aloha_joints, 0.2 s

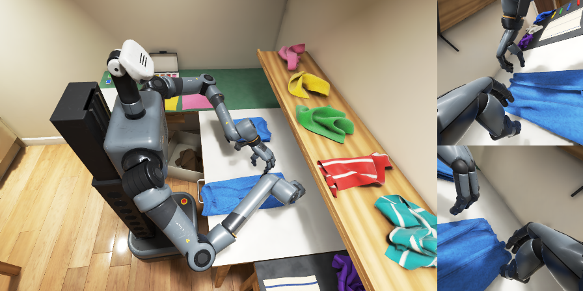R joints 28 44 -25 104 47 -66 10, 636 -198 870, 5 3 -100, 88 47 6, 34, tips 17 21 124, 26 72 125, 6 72 125, -15 72 121. L joints 61 46 -72 114 40 -57 53, 552 -41 883, 5 -5 -100, -80 60 -7, 41, tips 17 -18 123, 26 -75 125, 6 -75 125, -15 -75 121. Torso joints 604. Base. Camera 230 -573 1721, 13 63 -77, 99 -14 5
[1.064, 0.800, -1.260, 1.989, 0.698, -0.989, 0.923, 0.43, 0.017, -0.018, 0.123, 0.026, -0.075, 0.125, 0.006, -0.075, 0.125, -0.015, -0.075, 0.121, 0.494, 0.767, -0.443, 1.808, 0.821, -1.157, 0.177, 0.36, 0.017, 0.021, 0.124, 0.026, 0.072, 0.125, 0.006, 0.072, 0.125, -0.015, 0.072, 0.121, 0.604, 0.000, 0.000, 0.000]

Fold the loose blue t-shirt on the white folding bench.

[1.089, 0.750, -1.261, 1.895, 0.707, -0.993, 0.925, 0.43, 0.017, -0.018, 0.123, 0.026, -0.075, 0.125, 0.006, -0.076, 0.125, -0.015, -0.075, 0.121, 0.494, 0.766, -0.444, 1.810, 0.819, -1.158, 0.180, 0.36, 0.017, 0.021, 0.124, 0.026, 0.072, 0.125, 0.006, 0.072, 0.125, -0.015, 0.072, 0.121, 0.603, 0.000, 0.000, 0.000]
